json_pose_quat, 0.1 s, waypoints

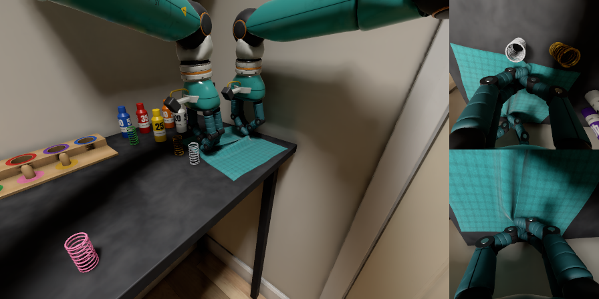R 658 -200 23, 7 -4 -100, 82 58 3, 0, tips 0 -5 141, 12 -8 142, -12 -6 143. L 598 -81 23, 2 -8 -100, 81 58 -3, 0, tips 0 -1 141, 12 -2 143, -12 0 144. Base. Head -14 29. Camera 191 -22 233, 85 -22 -48, -25 -97 0
{"right": {"position": [0.658, -0.200, 0.023], "rotation": [0.040, 0.460, 0.887, -0.001], "gripper": 0.000, "thumb": [0.000, -0.005, 0.141], "index": [0.012, -0.008, 0.142], "middle": [-0.012, -0.006, 0.143]}, "left": {"position": [0.598, -0.081, 0.023], "rotation": [0.026, 0.458, 0.888, -0.030], "gripper": 0.000, "thumb": [0.000, -0.001, 0.141], "index": [0.012, -0.002, 0.143], "middle": [-0.012, 0.000, 0.144]}, "base": [0.000, 0.000, 0.000], "head": [-0.248, 0.499]}

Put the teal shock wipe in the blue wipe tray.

{"right": {"position": [0.657, -0.201, 0.018], "rotation": [0.037, 0.459, 0.888, -0.004], "thumb": [0.000, -0.008, 0.140], "index": [0.012, 0.003, 0.143], "middle": [-0.012, 0.003, 0.142]}, "left": {"position": [0.597, -0.081, 0.019], "rotation": [0.027, 0.458, 0.888, -0.029], "thumb": [0.000, 0.005, 0.139], "index": [0.012, -0.008, 0.142], "middle": [-0.012, -0.007, 0.143]}, "head": [-0.245, 0.493]}
